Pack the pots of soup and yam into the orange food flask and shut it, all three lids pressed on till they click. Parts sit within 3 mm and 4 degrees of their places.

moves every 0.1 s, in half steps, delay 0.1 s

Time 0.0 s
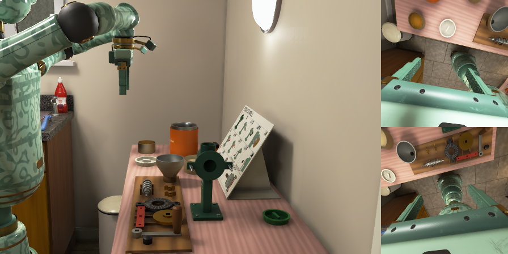C512 R448542560499600500508500400110e433493489 L429549664499600500509500400110e363514684

hold
B501500497
B504499490
L500500500 B507498480
R503500497 B511497470
B515496461
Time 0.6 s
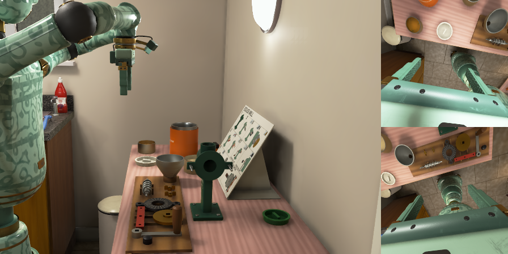C512 R450542555500600500504500400110e433493486 L436549660499600500505500400110e368514683

B517496453
B520495444
L499498498 B523494437
B525493433
R501500498 B526492428
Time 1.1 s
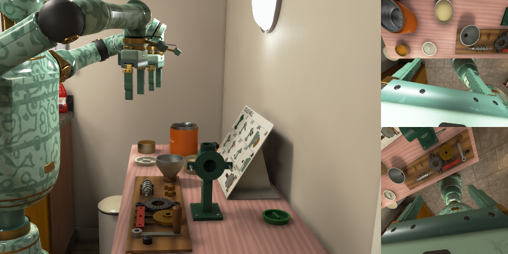C512 R461542531499600500484500401110e430493468 L468549637499600500484500401110e404514674

B527492425
B528492424
B528492423
B527492424
B526492427
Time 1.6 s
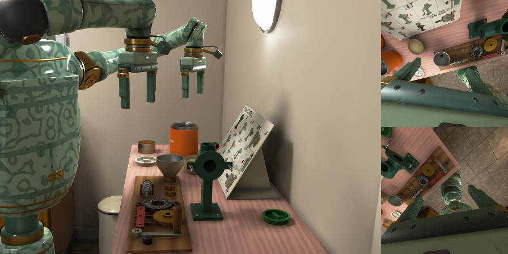C512 R467542495499600500457500410110e420493444 L504549594499600500457500410110e453513649

B526492430
B524493435
B521494441
B519495448
B516496457
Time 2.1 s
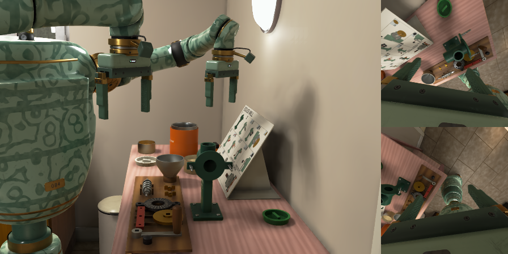C512 R463542463499600500436500423110e404493425 L524549550499600501436500423110e488513614

B513497466
B509498475
B505499485
hold
hold
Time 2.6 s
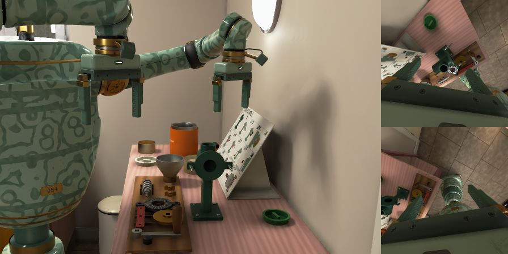C512 R460542451499600501428500430110e396493417 L529549531499600501429500430110e502513596

hold
hold
hold
hold
hold
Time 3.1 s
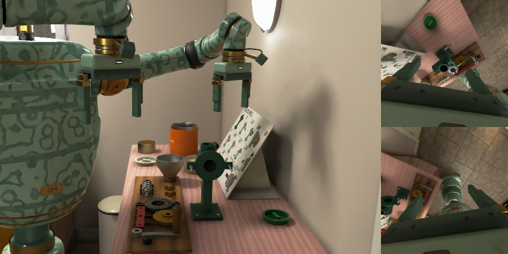C512 R460542451499600500428500430110e396493418 L528549532499600500429500430110e502513596

L508514502500502500500
L520532501500506500500
L537556502500512500500
L547574503500516500479
L551586504501518498500
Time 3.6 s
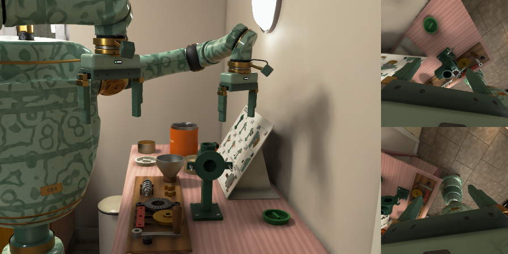C512 R460542451499600500428500430110e396493418 L534559532499600501424499434107e503516595

L553590504499518498477
L551592502499518498500
L549594501499518498480
L547596503499518498500
L547596503499518498479
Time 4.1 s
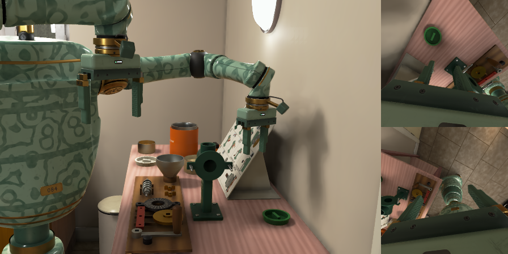C512 R460542451499600500428500430110e396493418 L548584533499600501415499448049e506521591

L547596503500518500500
L547596503500520500500
L546596500499520498500
L543592502499518498500e519530445
L537576502499514498500
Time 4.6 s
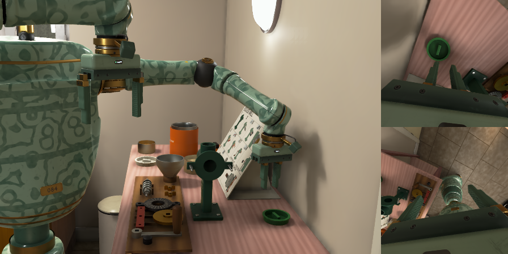C512 R460542451499600500428500430110e396493418 L560610534498600501407499464028e511527580

L531556500499510498500
L519534499499506498500
L508516500499504498500
L502506501
hold
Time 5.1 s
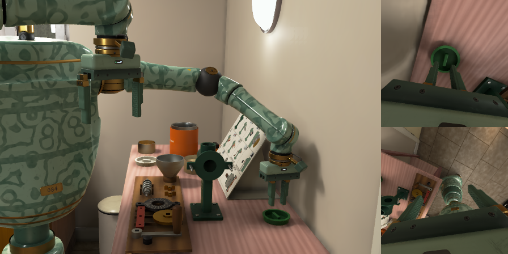C512 R460542451499600500428500430110e396493418 L566622535499600501404500471028e513533571

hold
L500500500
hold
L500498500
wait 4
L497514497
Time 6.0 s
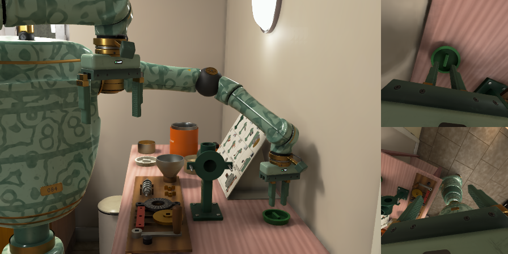C512 R460542451499600500428500430110e396493418 L566622535500600500404500471028e513534571

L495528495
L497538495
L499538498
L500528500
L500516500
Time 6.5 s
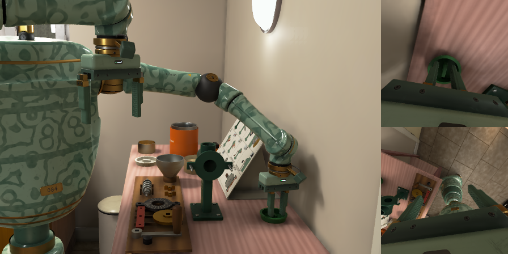C512 R460542451499600500428500430110e396493418 L566630534500600500404500471028e514538567

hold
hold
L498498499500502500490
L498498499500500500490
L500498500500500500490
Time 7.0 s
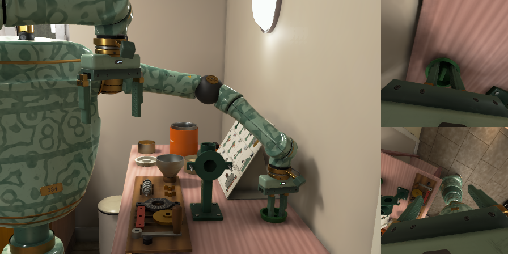C512 R460542451499600500428500430110e396493418 L566632534500600500404500471018e513539566

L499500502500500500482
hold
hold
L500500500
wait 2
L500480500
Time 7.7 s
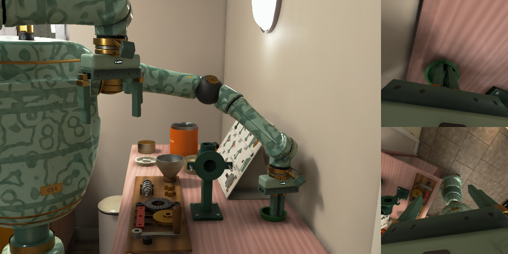C512 R460542451499600500428500430110e396493418 L566632534499600501404500471008e514539566

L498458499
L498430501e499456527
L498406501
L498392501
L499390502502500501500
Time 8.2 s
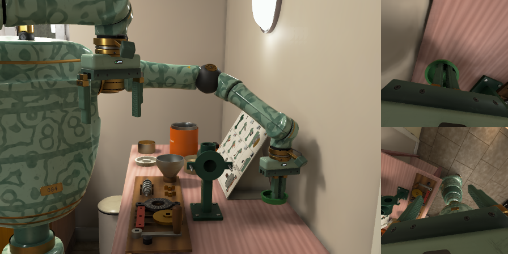C512 R460542451499600500428500430110e396493418 L566615534500600500404500471008e513531572

L499388502
L498390501
Re500500500 L498388499e492460512
L500388500
L500390500
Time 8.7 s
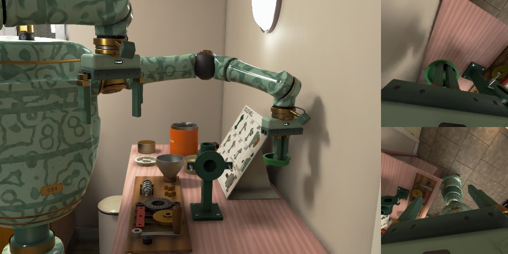C512 R460542451499600500428500430110e396493418 L566585534500600500404500471008e511521579

L498394501
L498408501
L498430499
L500456500
L500476500
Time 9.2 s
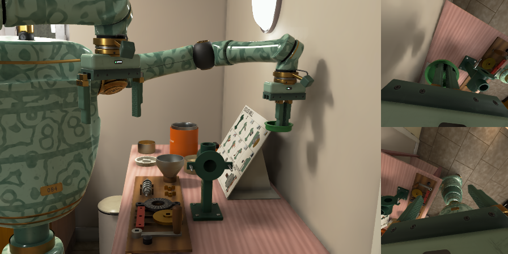C512 R460542451499600500428500430110e396493418 L566562534500600501404500471008e510513579

hold
hold
hold
B499501502
B497504509
B494508519
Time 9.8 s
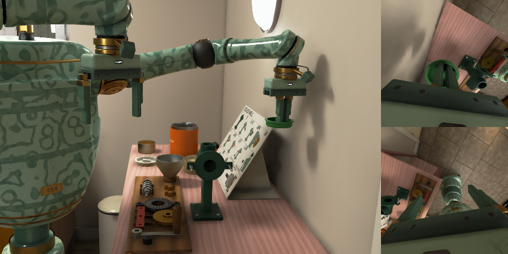C512 R460542451499600500429500430110e396493418 L566560534500600501404500471008e510512579

B490513530
B487517540
B484521549
B481524556
B478527563
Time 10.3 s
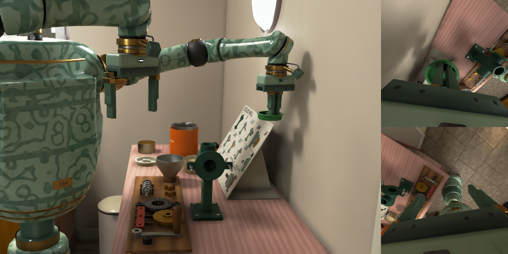C512 R469542471499600500438500422110e410493429 L564560566499600501409500459008e503512603

B476529568
B474531573
B472533578
B472533580
B472533579
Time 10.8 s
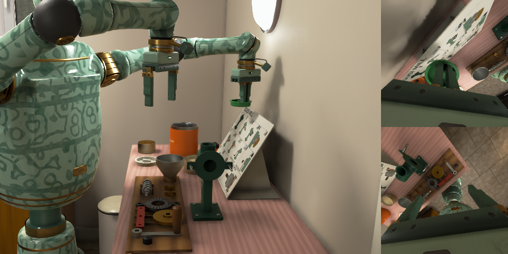C512 R480542516499600500461500408110e434493460 L547560633499600501423500437008e478512652

B473533577
B473532576
B475530572
B476528568
B478526562
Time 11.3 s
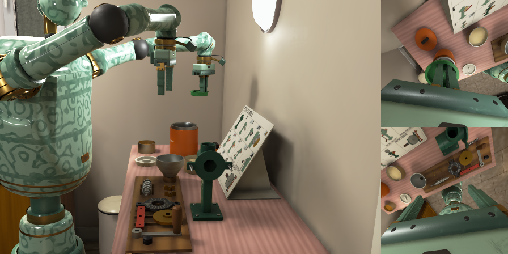C512 R478542567499600500489500401110e450493500 L508560698499600500444500417008e437512696

B482523553
B485520546
B488516537
B491512527
B494508518
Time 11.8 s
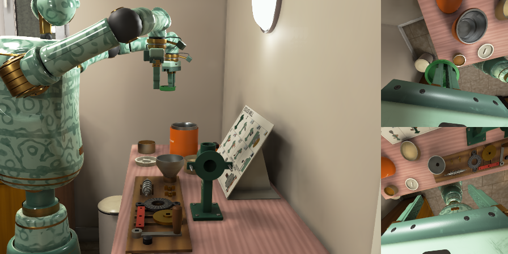C512 R469542599499600499508499400110e454493528 L473560734499600500461500408008e403512718

hold
hold
hold
L501498498
hold
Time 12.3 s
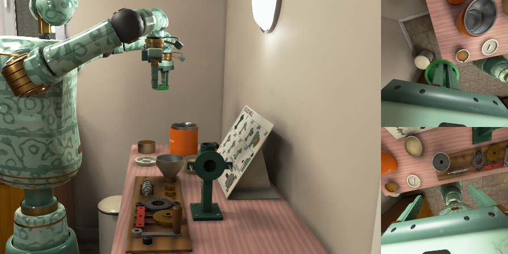C512 R467542604499600500511500401110e454493533 L467560738499600500464500407008e397512721

hold
hold
hold
L496514493
L490536485
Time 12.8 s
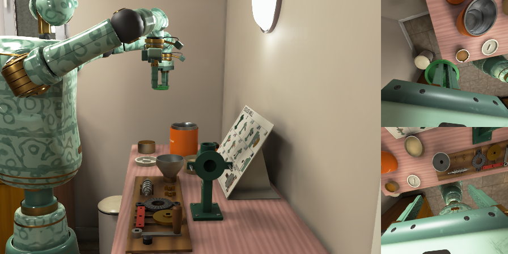C512 R467542604499600500511500401110e454493533 L467560738499600500464500407008e397512721

L482562476
L478582467500502500500
L475592462
L476596460498502499500
L476596460
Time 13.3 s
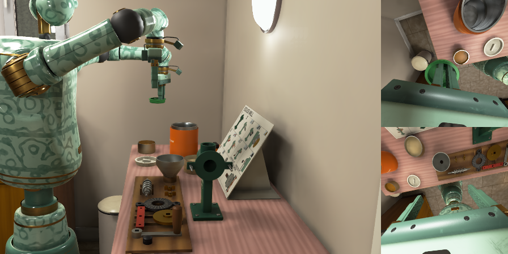C512 R467542604499600500511500401110e454493533 L462578731499600501464500407008e391519724

L474598460
L473596461500502500500
L475592462e498516501
L480578467e504510499
L486556475e504514499
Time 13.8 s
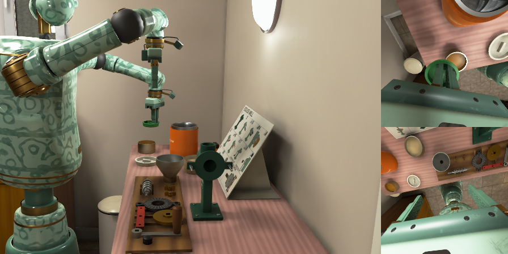C512 R467542604499600500511500401110e454493533 L455605721499600500462500407008e388526726

L490534485e500514500
L494516492e500510500
L497506497
hold
hold
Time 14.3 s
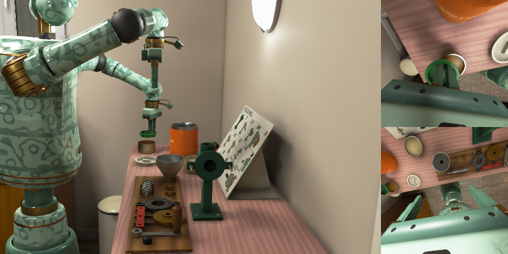C512 R467542604499600500511500401110e454493533 L453614717499600500462500407008e389529726

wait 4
L498498499
hold
hold
hold
L498502485
L495508472
L495514467
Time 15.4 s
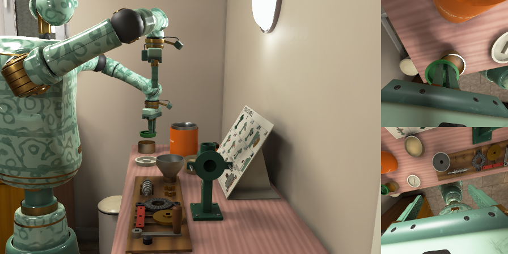C512 R467542604499600500511500401110e454493533 L453614716499600500462500407008e389529726

L494520469498500499500
L495520480
L498516493
L500512500
L500510500
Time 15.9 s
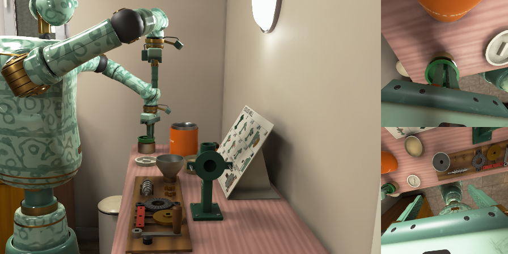C512 R467542604499600500511500401110e454493533 L452619710499600500462499407008e390530725

L500508500
L500508500
hold
hold
hold
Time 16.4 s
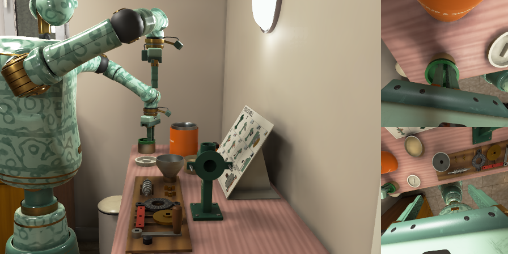C512 R467542604499600500511500401110e454493533 L452621710499600500462499407008e391531725

L498504499
L498510499
L500510500
L500506500500500500510
L500502500500500500507
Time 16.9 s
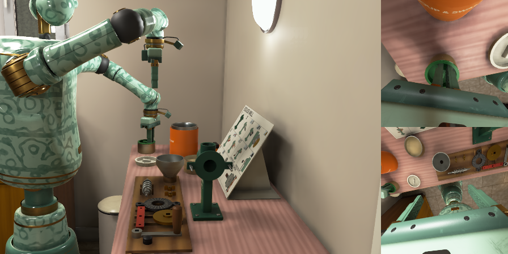C512 R467542604499600500511500401110e454493533 L452623710499600500462499407008e392531725

hold
hold
L496500499
L486500504500504500500
L476498510500508500500
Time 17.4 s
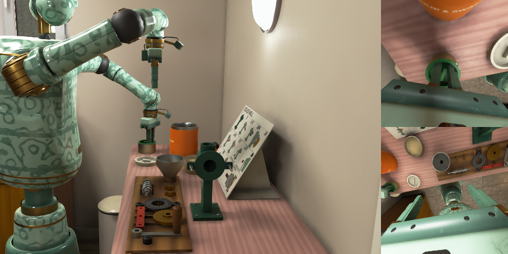C512 R467542604499600500511500401110e454493533 L452624710499600500462499408015e392531725

L476498510500508500500
L481498507500506500500
hold
L498500501
hold
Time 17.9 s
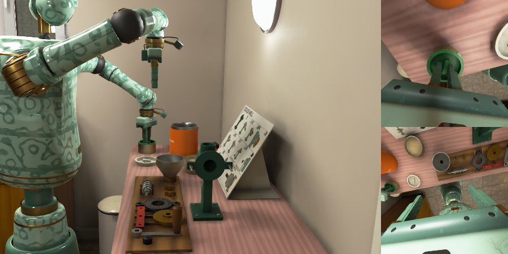C512 R467542604499600500511500401110e454493533 L447623712499600500457499410015e387531726

L498500499500502500485
hold
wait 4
L500506500
L500514500
L498522499
